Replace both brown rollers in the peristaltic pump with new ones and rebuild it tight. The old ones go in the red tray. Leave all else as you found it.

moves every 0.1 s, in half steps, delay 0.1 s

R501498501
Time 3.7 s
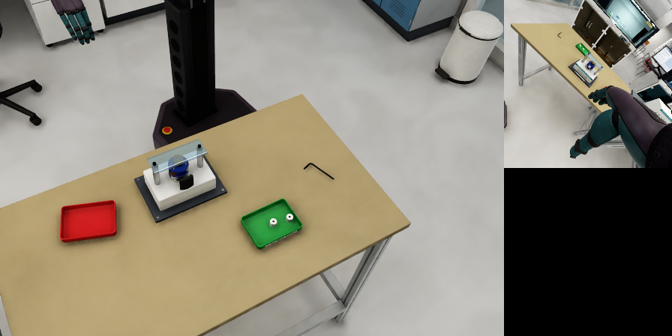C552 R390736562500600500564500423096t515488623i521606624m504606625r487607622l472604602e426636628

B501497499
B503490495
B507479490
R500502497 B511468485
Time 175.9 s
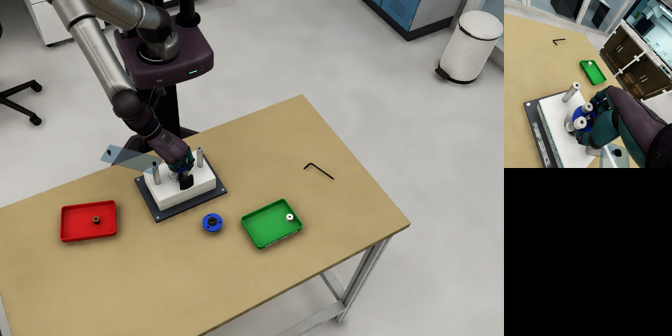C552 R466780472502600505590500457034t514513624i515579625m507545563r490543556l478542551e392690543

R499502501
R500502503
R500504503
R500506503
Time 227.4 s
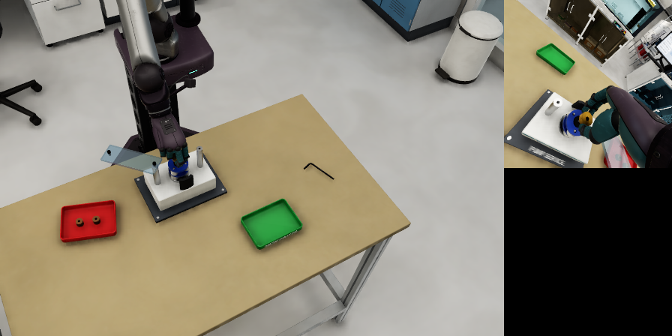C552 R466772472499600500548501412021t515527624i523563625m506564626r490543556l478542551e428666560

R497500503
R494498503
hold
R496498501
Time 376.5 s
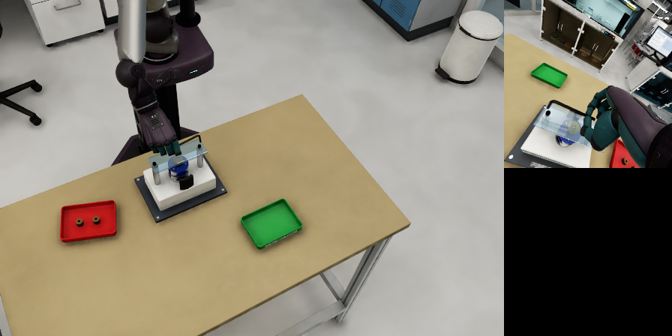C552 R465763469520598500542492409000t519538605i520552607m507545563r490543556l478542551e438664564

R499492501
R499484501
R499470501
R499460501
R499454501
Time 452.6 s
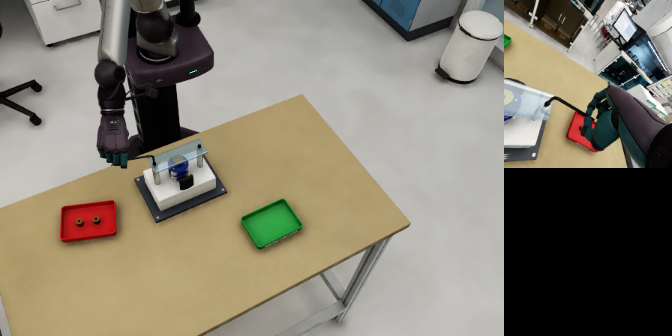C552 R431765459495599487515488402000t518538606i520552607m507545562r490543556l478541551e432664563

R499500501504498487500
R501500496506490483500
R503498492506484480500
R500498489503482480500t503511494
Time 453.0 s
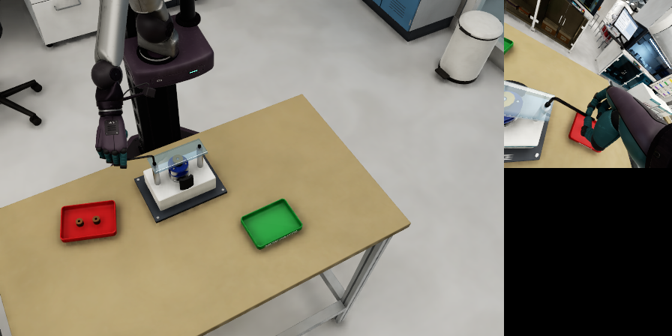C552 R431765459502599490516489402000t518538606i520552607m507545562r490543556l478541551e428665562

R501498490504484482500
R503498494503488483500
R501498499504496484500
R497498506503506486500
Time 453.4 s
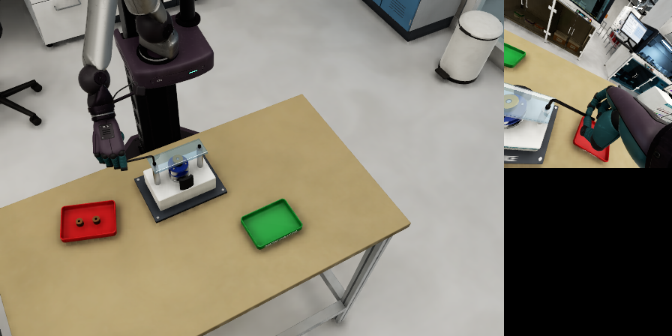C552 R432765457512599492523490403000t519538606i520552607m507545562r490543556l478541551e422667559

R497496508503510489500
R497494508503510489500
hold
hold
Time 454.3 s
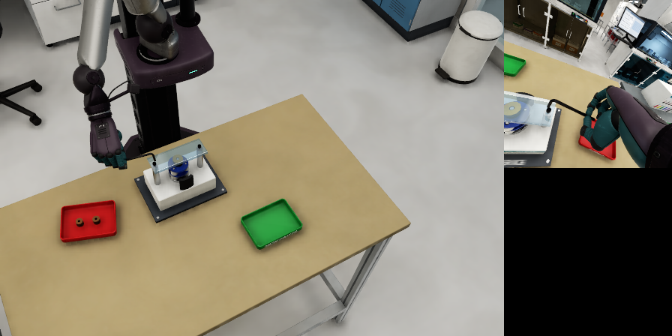C552 R432765458520598494517490402000t519538606i520552607m507545562r490543556l478541551e422667560

R501490501
R501490501
hold
hold
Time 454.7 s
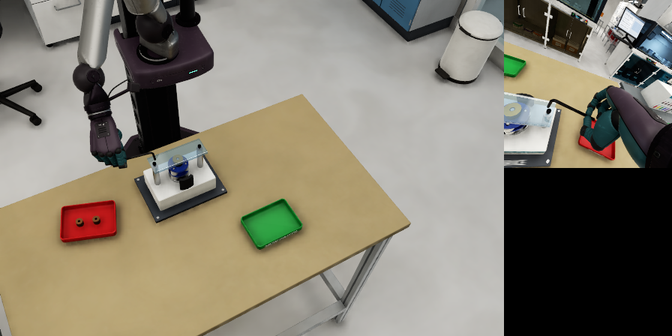C552 R432763458520598494517490402000t519538606i520552607m507545562r490543556l478541551e423666561

hold
R499490501
R499482501
R499468501
R500458503
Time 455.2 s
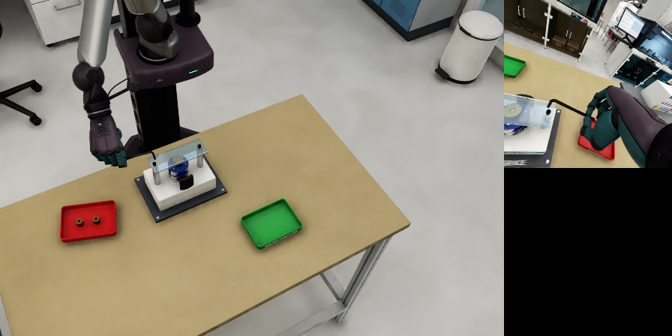C552 R432762458520598494517490402000t519538606i520552607m507545562r490543556l478541551e424666562

R500454503
R500458503
R499470501
hold
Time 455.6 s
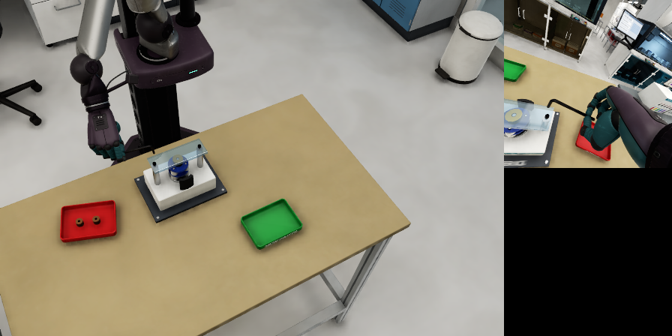C552 R432755458520598494517490402000t519538606i520552607m507545562r490543556l478541551e426665564

hold
hold
hold
R513496493500490500500
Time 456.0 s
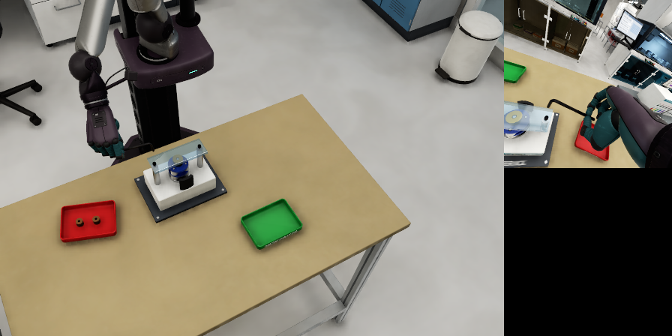C552 R432754458520598494517490402000t519538606i520552607m507545562r490543556l478541551e427665565

R528492483500476503500
R547494467499450504500
R558496459497426506500
R562498455497408506500
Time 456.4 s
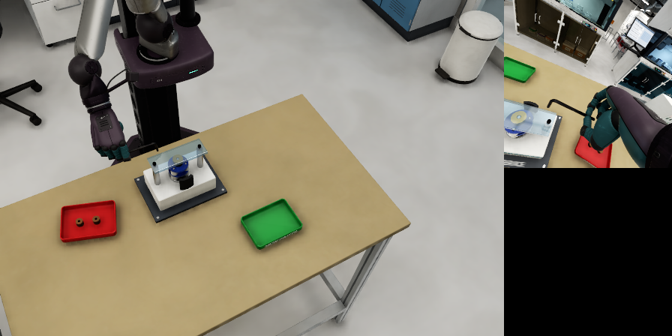C552 R438753454518598498539491408000t519538606i520552607m507545562r490543556l478541551e423667558

R561498456496398507500
R559498457494394506500
R558498459494394506500
R559500460493396504500
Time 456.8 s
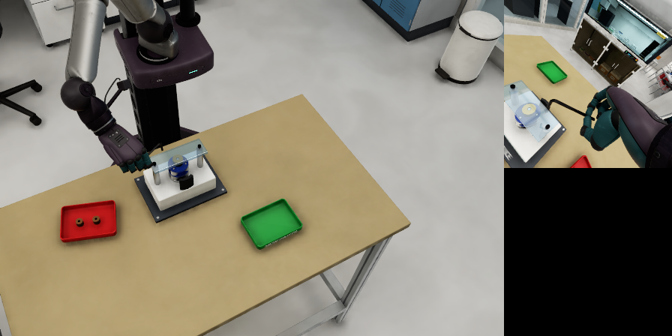C552 R448753447514599505583491445000t519538606i520552607m507545562r490543556l478541551e415678541

R556504463493398504500
R545518472494410503500
R532530482496426501500
R517542491497446500500
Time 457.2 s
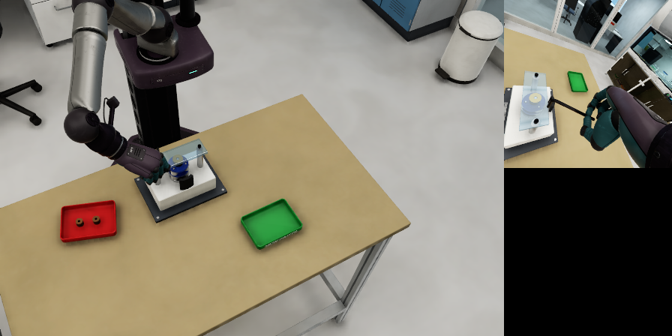C552 R456755441508599507600492494000t519538606i520552607m507545562r490543556l478541551e416693522

R508544497497462500500
R504534501
hold
R500506503500496500500
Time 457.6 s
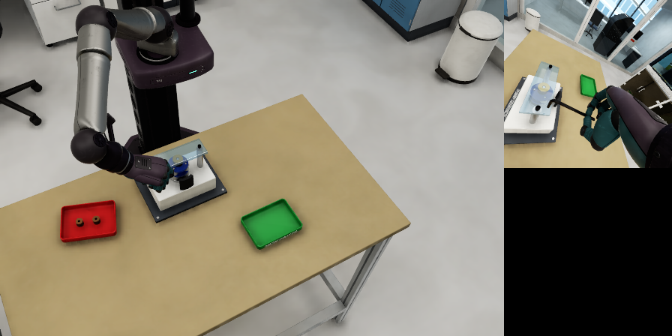C552 R457761441507599507599492511000t519538606i520552607m507545562r490543556l478541551e417699517

hold
hold
hold
R497502511
R493504518
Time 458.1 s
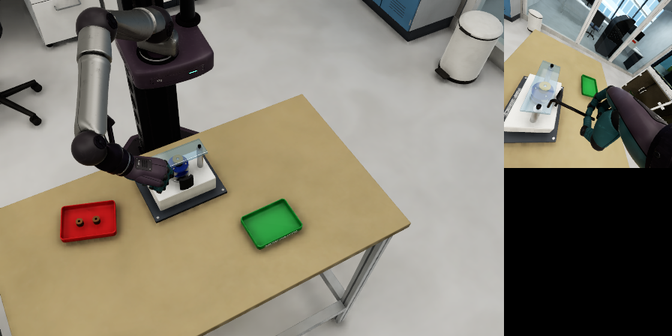C552 R457762441507599508599492512000t519538606i520552607m507545562r490543556l478541551e417699517

R492508523
R492510523
R496514518
R501512513
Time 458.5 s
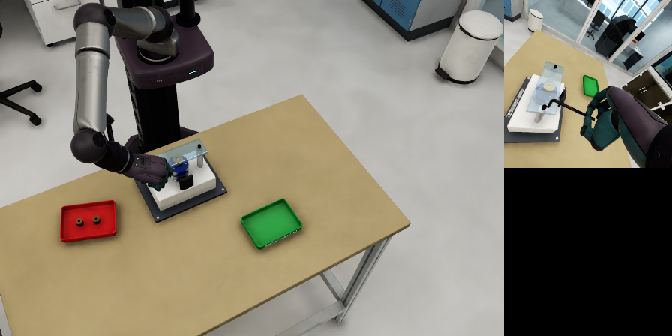C552 R455763444507599508599492512000t519538606i520552607m507545562r490543556l478541551e415697519

R503508508493500499500
R503504506486500497500
R500500503479500496500
R500498503477500494500
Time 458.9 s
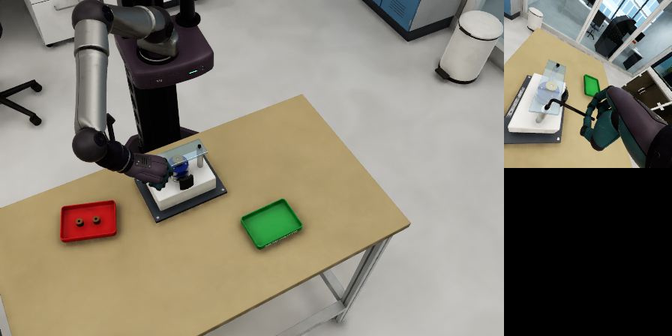C552 R456765445508600503599492512000t519538606i520552607m507545562r490543556l478541551e414695522

hold
R500498503
R500498503496500499500
R500498503
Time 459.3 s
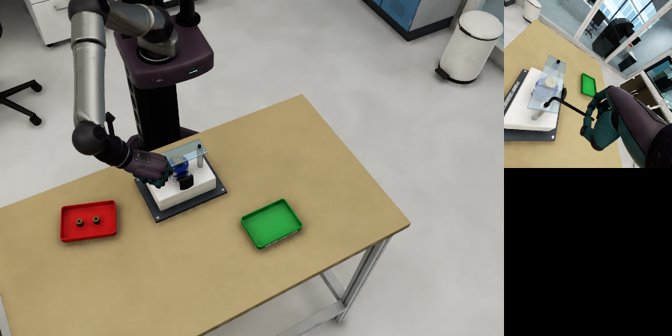C552 R456765444510599495599490513000t519538606i520552607m507545562r490543556l478541551e412693524

R500498503
hold
R499498501500504500500
R494498500500508500500
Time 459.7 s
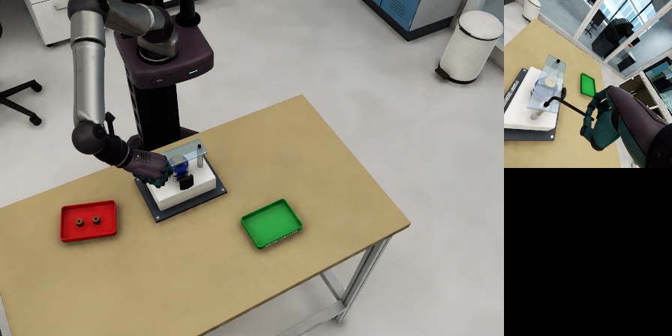C552 R456765444510599494599490512000t519538606i520552607m507545562r490543556l478541551e412692524

R489498500500514500500
R486500503500516500500
R486500503500518500500
R487498501500518500500
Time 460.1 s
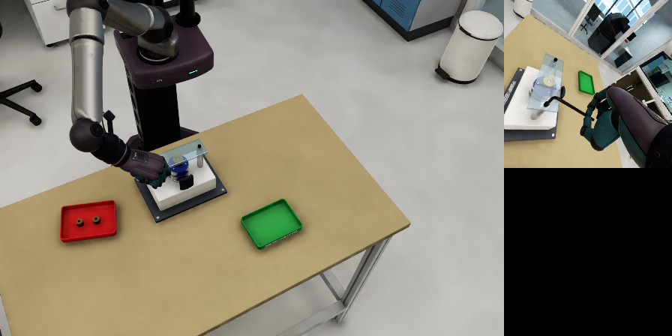C552 R454765444510599494599490504000t519538606i520552607m507545562r490543556l478541551e411691526

R487498501500520500500
R486498503499520501500
R487500504500520500500
R487498501500518500500
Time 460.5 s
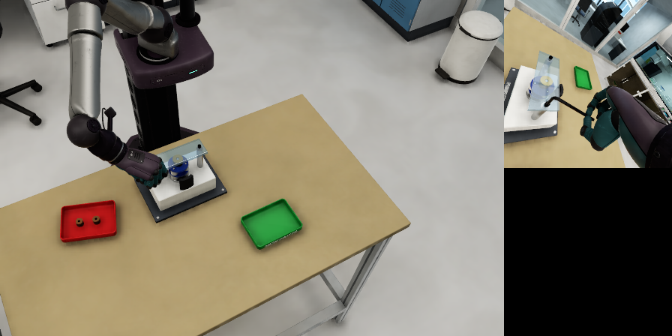C552 R452765444509599493599491493000t519538606i520552607m507545562r490543556l478541551e410688529

R487498501500518500500
R487498504500518500500
R487498504499518501500
R487498501499518501500
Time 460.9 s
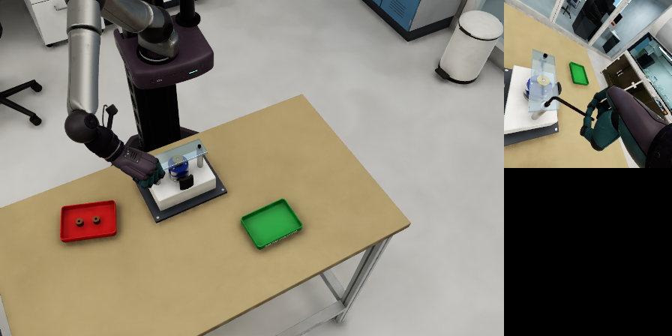C552 R450765444508599492598491483000t519538606i520552607m507545562r490543556l478541551e410686532

R487498501499518499500
R487498504499520499500
R487498507500520500500
R487498504500520500500
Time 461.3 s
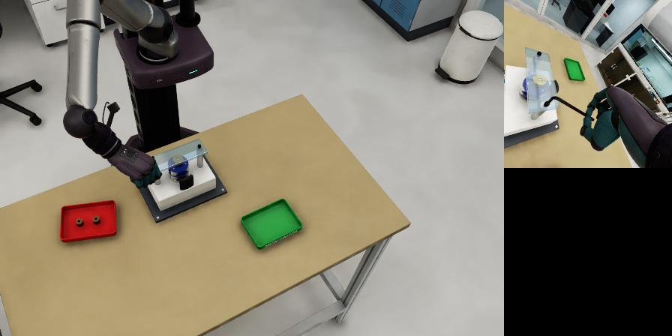C552 R447765444507599491596490473000t519538606i520552607m507545562r490543556l478541551e410684535

R487500504500518500500
R489498506500518500500
R487498507499518501500
R487498504499518501500
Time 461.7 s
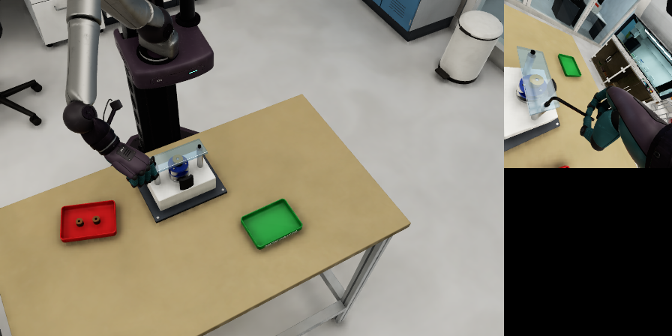C552 R446765445506599490592490463000t519538606i520552607m507545562r490543556l478541551e410681538

R487498504500518500500
R487498507500518500500
R489498509500518500500
R487498507500520500500
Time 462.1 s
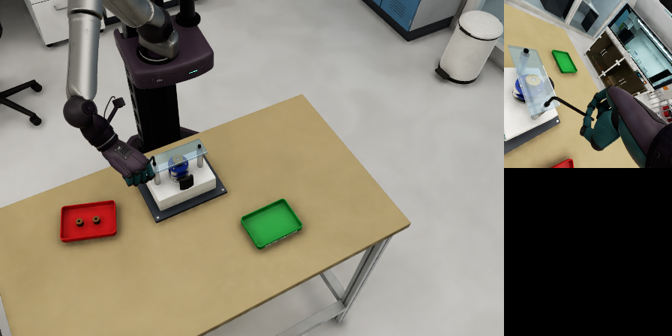C552 R443765445505599489588491454000t519538606i520552607m507545562r490543556l478541551e411679540

R487498507500520500500
R489498509500520500500
R487498510500518500500
R487498507500518500500
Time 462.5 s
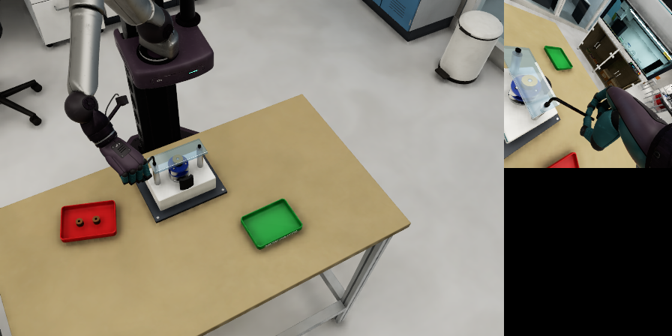C552 R442765446504599489583491445000t519538606i520552607m507545562r490543556l478541551e412677543

R487498507500518500500
R489498509500518500500
R489498511499518501500
R487498510499518501500
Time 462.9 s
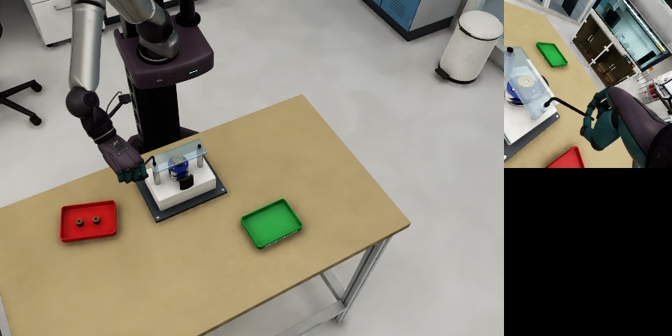C552 R440765447503599489577491437000t519538606i520552607m507545562r490543556l478541551e414675546

R489498509500520500500
R490498510500520500500
R490498510500520500500
R487498510500518500500
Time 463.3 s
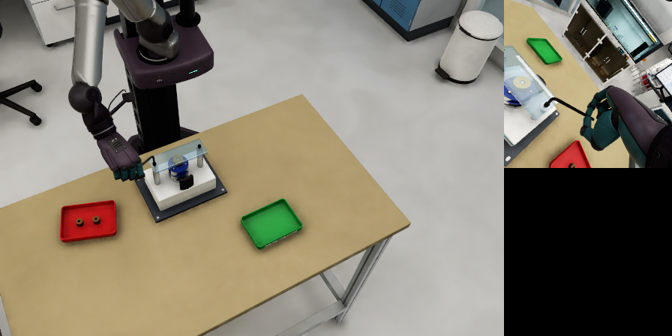C552 R438765448501599488569491429000t519538606i520552607m507545562r490543556l478541551e415673549

R487498510500518500500
R489498511500518500500
R490498513500518500500
R489498511500518500500
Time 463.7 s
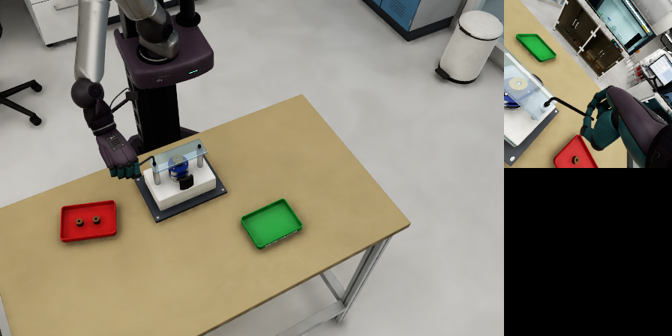C552 R436765450500599488562491422000t519538606i520552607m507545562r490543556l478541551e417671551

R489498511500518500500
R490498513500518500500
R492498514500520500500
R490498513500520500500
